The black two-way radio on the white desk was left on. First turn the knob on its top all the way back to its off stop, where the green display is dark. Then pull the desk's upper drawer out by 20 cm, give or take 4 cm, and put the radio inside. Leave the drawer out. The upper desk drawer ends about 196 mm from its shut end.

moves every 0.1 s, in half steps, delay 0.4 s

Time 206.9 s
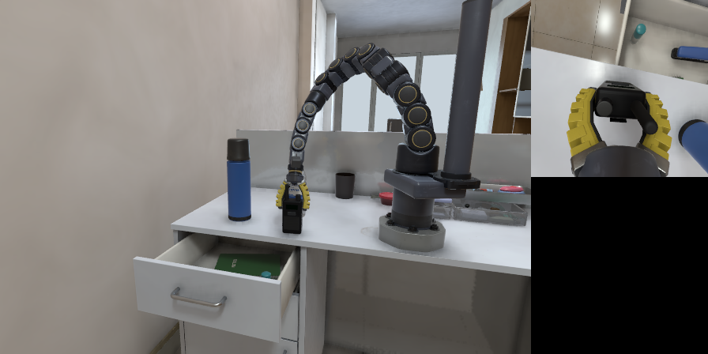C512 R520562463491591459402500521053e548476501

R435496461497534501500
R436498460500534500500
R437504458500534500500
R437510461499536502500
R440518460499536502500
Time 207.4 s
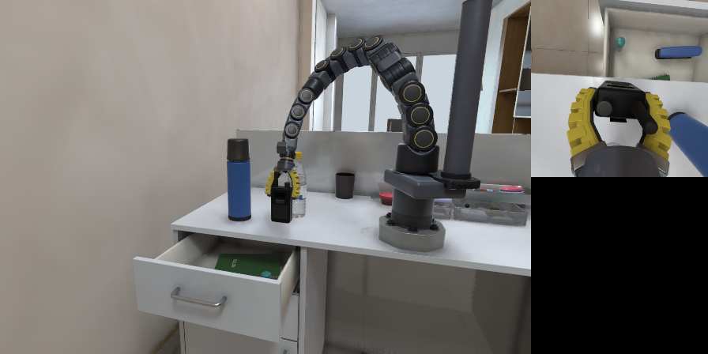C512 R508554456483591461409500541053e541470492

R443524460499534502500
R451534465500534500500
R458542472500534500500
R470548480499534502500
R483554486500532500500e463534440
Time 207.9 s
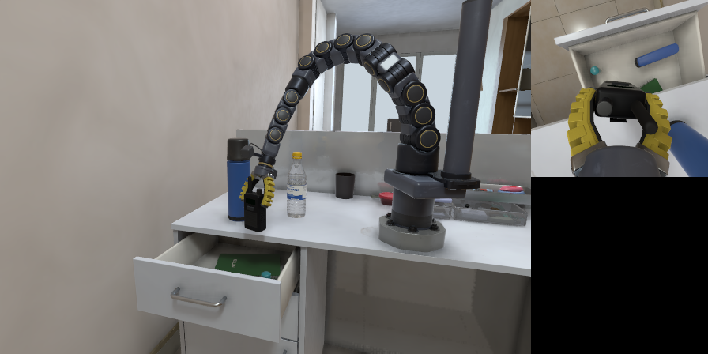C512 R491557445471591469427500568053e526471474

R492544494500524500500e472528448
R501532498498514499500e482520466
R503514499498508499500e493510486
hold
hold
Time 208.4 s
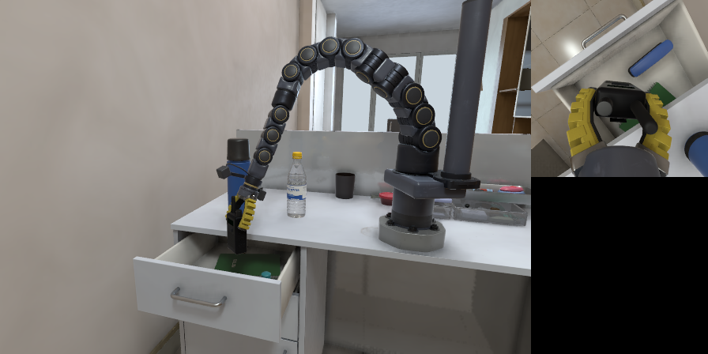C512 R482570439463591480451499587053e515479457

hold
R499512502
R499530502
R499552502
R499570502
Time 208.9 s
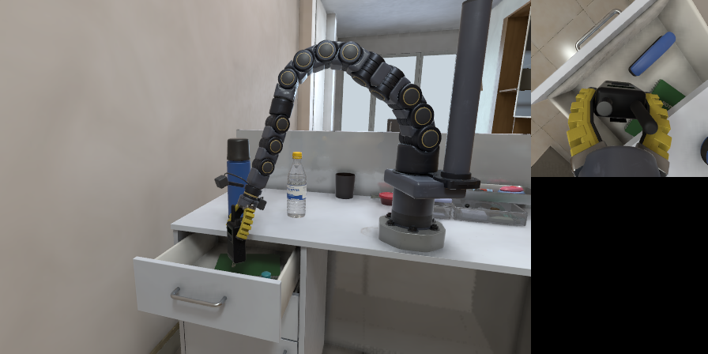C512 R482573439462591481455500590053e514480455

R500576500
R502574501
R499558502
R500544500
R500532500
